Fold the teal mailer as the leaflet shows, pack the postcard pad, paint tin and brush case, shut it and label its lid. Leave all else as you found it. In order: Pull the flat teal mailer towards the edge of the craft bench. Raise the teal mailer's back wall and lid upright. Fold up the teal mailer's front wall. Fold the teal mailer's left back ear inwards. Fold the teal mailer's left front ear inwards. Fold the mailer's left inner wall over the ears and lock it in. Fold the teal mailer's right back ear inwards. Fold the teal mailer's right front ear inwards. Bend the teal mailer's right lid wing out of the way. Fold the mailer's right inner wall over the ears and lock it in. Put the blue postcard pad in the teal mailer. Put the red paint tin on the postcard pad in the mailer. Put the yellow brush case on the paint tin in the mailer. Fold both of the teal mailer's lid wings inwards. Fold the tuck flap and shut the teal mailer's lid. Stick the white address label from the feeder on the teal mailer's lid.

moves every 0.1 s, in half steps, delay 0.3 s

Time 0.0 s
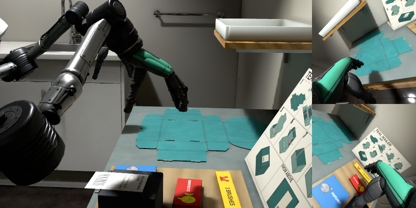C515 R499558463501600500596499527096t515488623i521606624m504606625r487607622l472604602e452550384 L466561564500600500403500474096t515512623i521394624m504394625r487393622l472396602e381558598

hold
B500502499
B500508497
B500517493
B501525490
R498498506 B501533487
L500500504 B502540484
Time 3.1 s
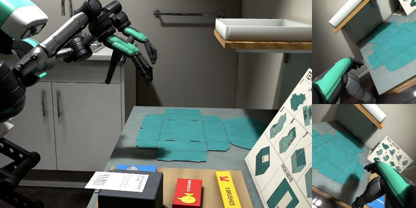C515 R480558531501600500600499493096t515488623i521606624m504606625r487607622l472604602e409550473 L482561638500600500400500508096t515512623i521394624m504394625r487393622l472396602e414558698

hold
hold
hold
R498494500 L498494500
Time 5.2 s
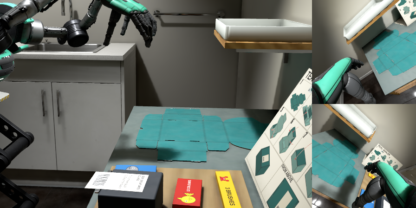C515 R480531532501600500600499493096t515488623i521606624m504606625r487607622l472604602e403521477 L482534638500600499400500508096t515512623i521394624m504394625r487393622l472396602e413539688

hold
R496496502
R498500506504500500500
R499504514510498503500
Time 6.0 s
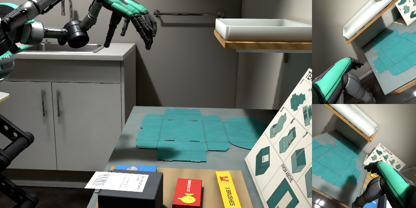C515 R480532534499600505600501494096t515488623i521606624m504606625r487607622l472604602e403522477 L482534638500600500400500508096t515512623i521394624m504394625r487393622l472396602e413540688

R484508563547496515500e498518496
R482502569555496517500e498520496
R480494573563498522500e498522496
R476482575569502528500e494522494
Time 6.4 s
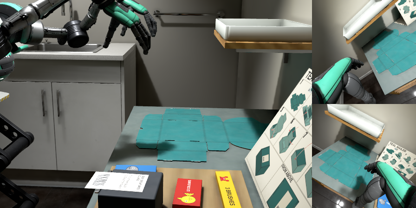C515 R478535545492595529600509498096t515488623i521606624m504606625r487607622l472604602e402525477 L482534638500600500400500508096t515512623i521394624m504394625r487393622l472396602e413540688

R474470573574506534500e494524494
R476454567580508541500e492526494
R485444555583512549500e492528494
R494434542587514557500e490528493
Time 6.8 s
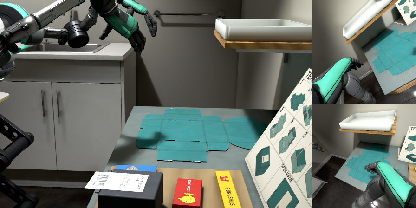C515 R472531564475563573595529508096t515488623i521606624m504606625r487607622l472604602e401530475 L482534638500600500400500508096t515512623i521394624m504394625r487393622l472396602e413540688

R507432524589516563500e490530493
R522428505590520571500e488530493
R539436484590522579500e490530495
R558448463589522585500e488530495
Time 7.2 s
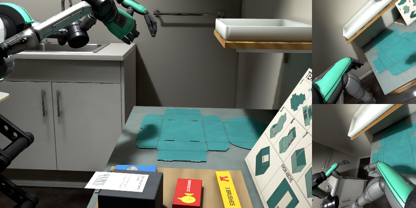C515 R470518574470506595583551523096t515488623i521606624m504606625r487607622l472604602e400535475 L482534638500600500400500508096t515512623i521394624m504394625r487393622l472396602e413540688

R575470444589522591500e488532495
R588498427589524597500e486532495
R595532415588524601500e484530495
R591564411586524603500e484528495
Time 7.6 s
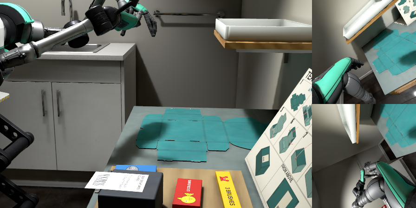C515 R481502569503437578552567553096t515488623i521606624m504606625r487607622l472604602e398541474 L482534638500600499400500508096t515512623i521394624m504394625r487393622l472396602e413540688

R583600413582524605500e482528495
R569628418578524605500
R550648429576526603500
R530660438572526600500e486526499
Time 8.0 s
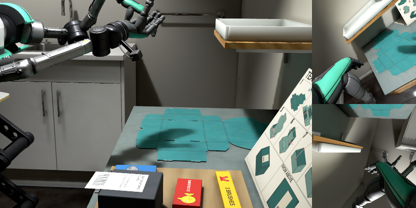C515 R503511549567430525518548586096t515488623i521606624m504606625r487607622l472604602e395547473 L482534638500600500400500508096t515512623i521394624m504394625r487393622l472396602e413540688

R513654445568526598500e488520499
R501640450565528592500
R493618455561530584500
R486594459558528577500e502508504 L500500500
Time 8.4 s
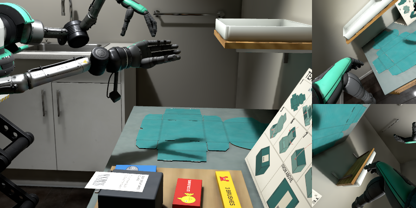C515 R514550531598504483517502599096t515488623i521606624m504606625r487607622l472604602e391553472 L482534638500600500400500508096t515512623i521394624m504394625r487393622l472396602e413540688

R482570465554526569500e504508506
R479552475550524563500e506506506
R477538485547520557500e508504506
R474528493543516551500
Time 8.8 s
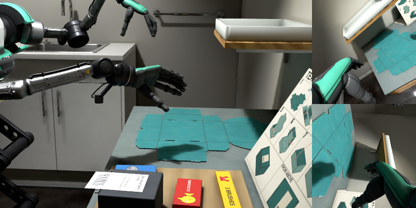C515 R510574522573565480543478587096t515488623i521606624m504606625r487607622l472604602e391555473 L482534638500600500400500508096t515512623i521394624m504394625r487393622l472396602e413540688

R474518499540514544500
R474510502534510538500
R476506505528506532500
R482502507523504525500
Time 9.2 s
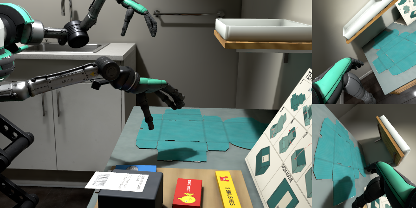C515 R504582521541591499564472572096t515488623i521606624m504606625r487607622l472604602e392556474 L483534638500600500400500508096t515512623i521394624m504394625r487393622l472396602e413540688

R486500505517504519500
R490498503511502513500
R494500500506500506500
R498498500502500502500
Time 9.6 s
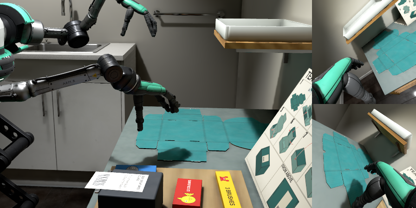C515 R499583522522596514572474564096t515488623i521606624m504606625r487607622l472604602e393556474 L482534638500600500400500508096t515512623i521394624m504394625r487393622l472396602e413540688

hold
hold
hold
Rt502501500i500501499
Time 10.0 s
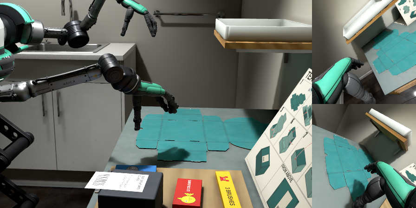C515 R498583523519597517573474563096t515488623i521606624m504606625r487607622l472604602e393556474 L482534638500600500400500508096t515512623i521394624m504394625r487393622l472396602e413540688

Rt527518502i501506497m500506499r500502499
Rt554548492i503523488m500519496r499511496l498503498
Rt557576473i504530481m500534487r497525488l495507495
Rt525589455i504527480m500534484r496529483l491514489
R500500500t489573458m500526482r497520487l490516486
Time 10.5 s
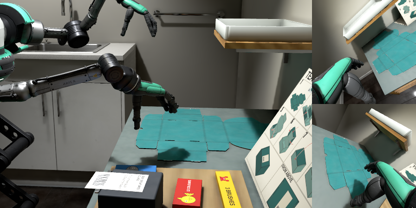C515 R498583523520597517573474563096t531497625i522609622m504610625r487608621l472604602e393556474 L482534638500600500400500508096t515512623i521394624m504394625r487393622l472396602e413540688

Rr498510492
Rt483517490i501503496m501507493r499508492l497504495
Rt491505498i501503496r499506493l499500499
Lt502499500i500499499
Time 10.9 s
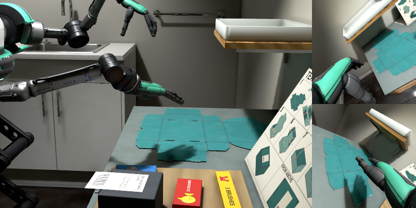C515 R498583523520597517573474563032t564598577i526640601m504650605r483639604l462620589e393556474 L482534638500600500400500508096t515512623i521394624m504394625r487393622l472396602e413540688

Rl499504495 Lt527482502i501494497m500494499r500498500
Lt554452492i503477488m500480496r499489496l498497498
Lt557424473i504470481m500466487r497476488l495493495
Lt525411455i504473480m500466484r496471483l491486489
